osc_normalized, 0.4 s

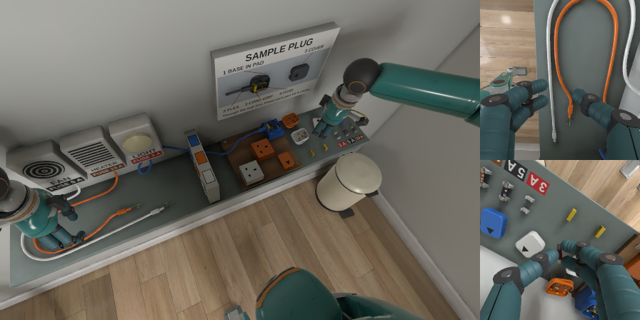R 513 -318 63, 12 -6 -99, -61 79 -12, 2, tips 0 -10 145, 12 9 147, -12 9 147. L 446 376 88, 0 0 -100, 100 5 0, 30, tips 0 24 146, 12 -23 147, -12 -23 147. Base. Camera 212 94 633, 43 -21 -88, -35 -93 5

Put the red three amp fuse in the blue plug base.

[0.031, 0.229, 0.052, -0.069, -0.068, 0.444, 1.00, 0.000, 0.000, 0.000, 0.000, 0.000, 0.000, 0.000, 0.000, 0.000, 0.000, 0.000, 0.000, 0.000, 0.000, 0.000, 0.52, 0.000, 0.000, 0.000, 0.000, 0.000, 0.000, 0.000, 0.000, 0.000, 0.000, 0.000, 0.000]
